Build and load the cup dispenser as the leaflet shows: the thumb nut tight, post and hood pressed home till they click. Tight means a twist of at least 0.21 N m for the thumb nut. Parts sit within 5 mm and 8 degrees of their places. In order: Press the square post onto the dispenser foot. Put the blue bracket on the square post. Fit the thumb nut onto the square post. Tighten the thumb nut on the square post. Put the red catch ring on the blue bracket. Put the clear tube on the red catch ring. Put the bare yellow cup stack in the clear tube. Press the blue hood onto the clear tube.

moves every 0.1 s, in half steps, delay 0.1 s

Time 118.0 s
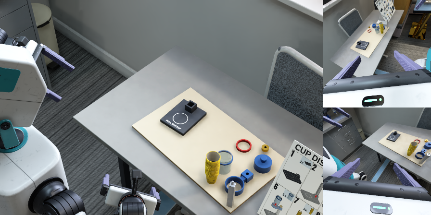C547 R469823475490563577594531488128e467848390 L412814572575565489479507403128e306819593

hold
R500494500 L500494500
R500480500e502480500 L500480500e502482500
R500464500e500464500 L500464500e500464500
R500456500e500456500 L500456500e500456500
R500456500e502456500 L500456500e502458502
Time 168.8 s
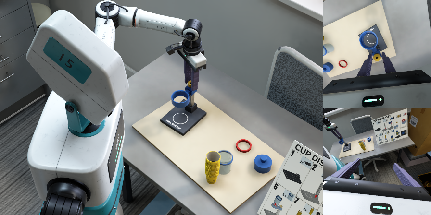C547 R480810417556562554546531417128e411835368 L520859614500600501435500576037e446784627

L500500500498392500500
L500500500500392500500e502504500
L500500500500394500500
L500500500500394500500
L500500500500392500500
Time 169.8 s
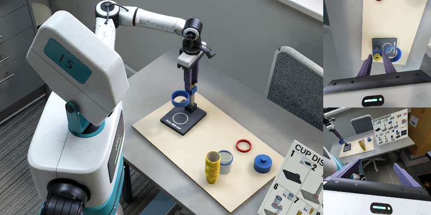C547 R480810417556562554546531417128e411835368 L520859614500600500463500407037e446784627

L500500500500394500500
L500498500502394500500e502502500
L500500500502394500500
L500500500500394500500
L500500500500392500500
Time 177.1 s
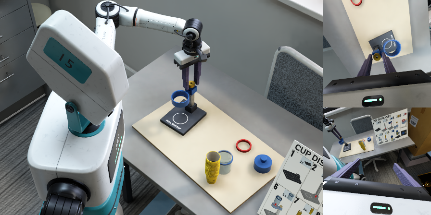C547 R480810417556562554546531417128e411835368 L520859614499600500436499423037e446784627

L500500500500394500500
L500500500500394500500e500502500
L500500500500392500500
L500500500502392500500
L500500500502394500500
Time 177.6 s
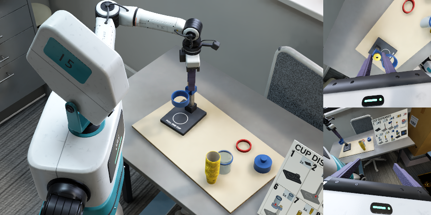C547 R480810417556562554546531417128e411835368 L520859614500600500523500403037e446784627

L500500500500394500500
L500500500500392500500e498502500
L500500500500392500500
L500500500500394500500
L500498500500394500500
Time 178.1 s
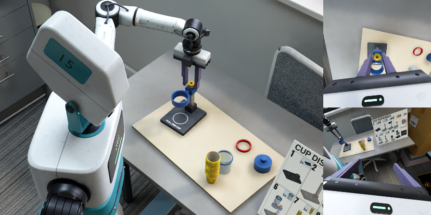C547 R480810417556562554546531417128e411835368 L520859614500600500598500479037e446783627

L500500500500392500500
L500500500500392500500e498508502
L500500500500394500500
L502500500500394500500
L500502500500396502500
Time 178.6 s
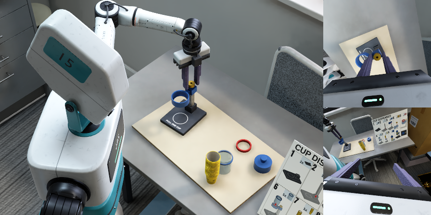C547 R480810417556562554546531417128e411835368 L520859614500600500568500573037e446783627

L500500500500430502500
L500500500500474500500
hold
L500500500500500500500
hold
L500500500500500500463
hold
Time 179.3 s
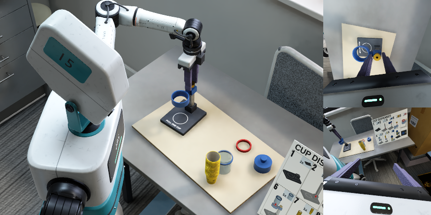C547 R480810417556562554546531417128e411835368 L520859614500600500551500586037e446783627

hold
hold
hold
hold
L500500500500504500500
L500500500500538500500
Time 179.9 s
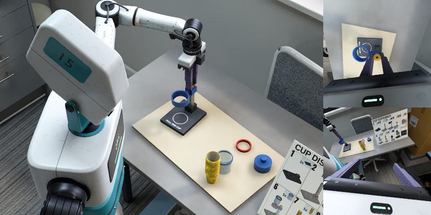C547 R480810417556562554546531417128e411835368 L520859614500600500551500586026e446783627

L500500500500580500500
L500500500500600500500
L500500500500606500500
L500500500500608500500
L500500500500608500500
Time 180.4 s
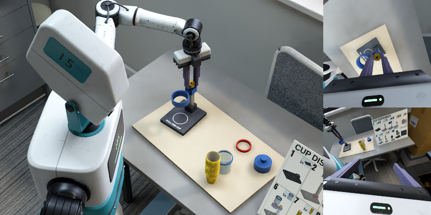C547 R480810417556562554546531417128e411835368 L520859614500600500598500522026e446783627

L500500500500606500500e500504500
L500500500500606500500
L500500500500608500500
L500500500500608500500
L498500500500606500500
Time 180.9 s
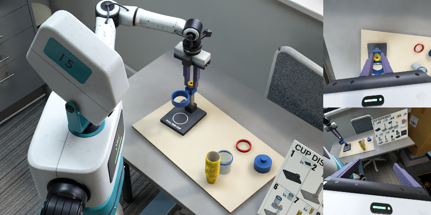C547 R480810417556562554546531417128e411835368 L520859614500600500569500428026e446783627

L498500500500606500500e500504500
L500500500500608500500
L500500500500608500500
L500500500500606500500
L498500500500606500500
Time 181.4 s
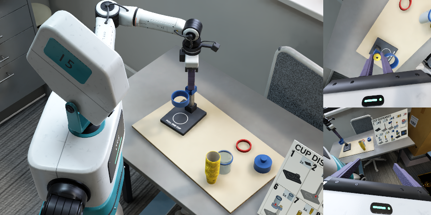C547 R480810417556562554546531417128e411835368 L520859614500600500464500407026e446784627

L498500500500608500500e500504500
L500500500500608500500
L500500500500606500500
L500500500500606500500
L500500500500608500500
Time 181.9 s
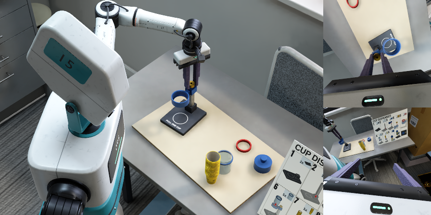C547 R480810417556562554546531417128e411835368 L520859614500600500402500482026e446784627

L500500500500608500500
L500500500500608500500e500510502
L500500500500606500500
L500500500500606500500
L500500500500608500500
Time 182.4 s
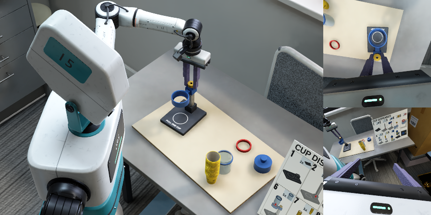C547 R480810417556562554546531417128e411835368 L520859614500600500427500568026e446785627

L500500500500608500500
L500500500500604500500
L500500500500570500500
L500500500500528500500
hold
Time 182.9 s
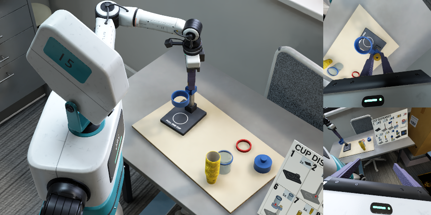C547 R480810417556562554546531417128e411835368 L520859614500600500500500600026e446784627

hold
L500500500500498500514
L500500500500498500511
L500500500500500500500
hold
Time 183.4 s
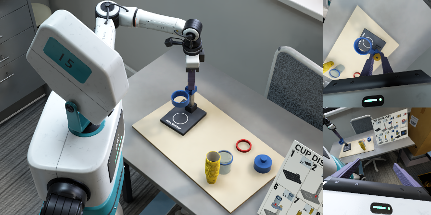C547 R480810417556562554546531417128e411835368 L520859614500600500501500600040e446784627

L500500500500498500500
L500500500500464500500
L500500500500420500500
L500500500500398500500
L500500500500392500500e502502500
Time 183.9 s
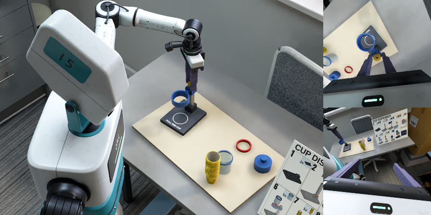C547 R480810417556562554546531417128e411835368 L520859614500600500453500588037e446784627

L500500500500392500500
L500500500500394500500
L500498500500394500500
L500500500500392500500
L500500500500392500500e498502500
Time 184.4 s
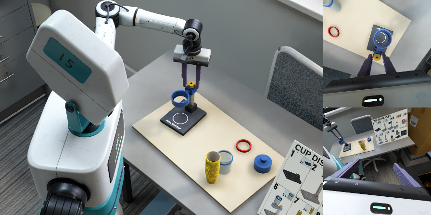C547 R480810417556562554546531417128e411835368 L520859614499600500400499504037e446784627

L500500500500392500500
L500500500500394500500
L500500500500394500500
L500500500500392500500e500500500
L500500500500392500500
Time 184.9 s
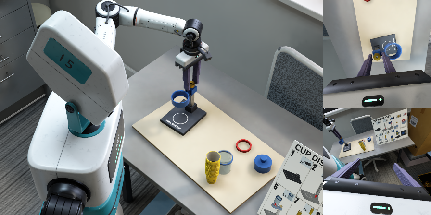C547 R480810417556562554546531417128e411835368 L520859614499600500454500411037e446784627

L500500500500394500500
L500500500500394500500
L500500500502394500500e498506502
L500500500502392500500
L502500498500392500500
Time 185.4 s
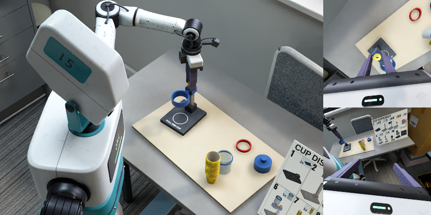C547 R480810417556562554546531417128e411835369 L520859614500600500552500415037e446784627

L500502500500394500500
L500500500500394500500
L500498500500394500500
L500500500500392500500
L500500500500392500500
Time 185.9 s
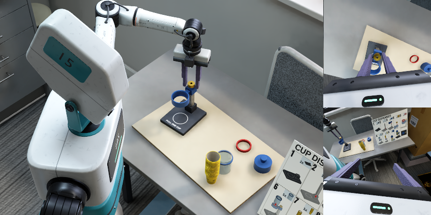C547 R480810417556562554546531417128e411835369 L520859614500600500600500501037e446783627

L500500500500394500500e500504500
L498500500500394500500
L500500500500392502500
L500500500500396502500
L500500500500430500500
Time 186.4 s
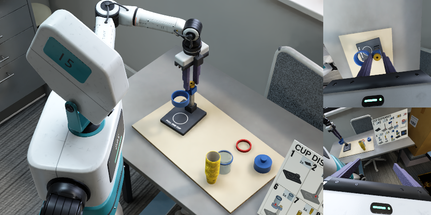C547 R480810417556562554546531417128e411835368 L520859614500600500561500579037e446783627

L500500500500472500500
hold
L500500500
L500500500500502500463
hold
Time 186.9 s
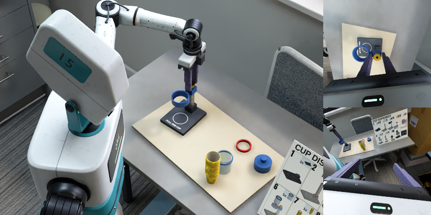C547 R480810417556562554546531417128e411835368 L520859614500600500551500586037e446783627

hold
hold
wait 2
L500500500500502500500
L500500500500536500500
L500500500500580500500
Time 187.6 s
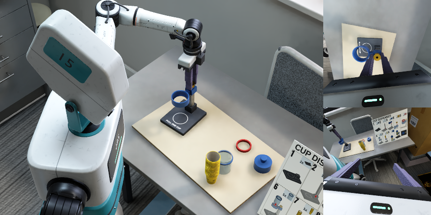C547 R480810417556562554546531417128e411835368 L520859614500600500560500580026e446783627

L500500500500602500500
L500500500500608500500e500504500
L500500500500608500500
L500500500500606500500
L500500500500606500500
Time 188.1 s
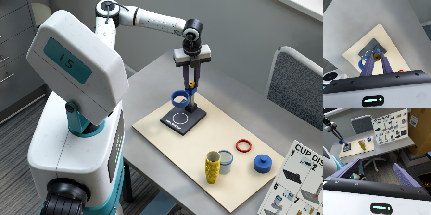C547 R480810417556562554546531417128e411835368 L520859614500600500600500492026e446783627

L500500500500608500500e498508502
L500500500500608500500
L500500500500608500500
L500500500498608500500
L500500500498606500500
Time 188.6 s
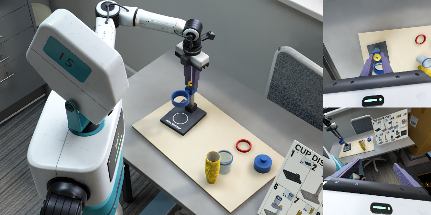C547 R480810416556562554546531417128e411835369 L520859614500600500544500410026e446784627

L500500500500606500500
L500500500500608500500
L500500500500608500500
L498500500500608500500
L498500500500608500500e500508500
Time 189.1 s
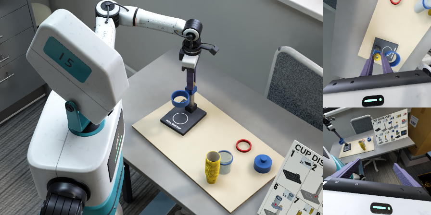C547 R480810417556562554546531417128e411835369 L520860614500600500455500411026e446783627

L500500500500606500500
L500500500500606500500
L500500500500608500500
L500500500500608502500
L500500500500606502500
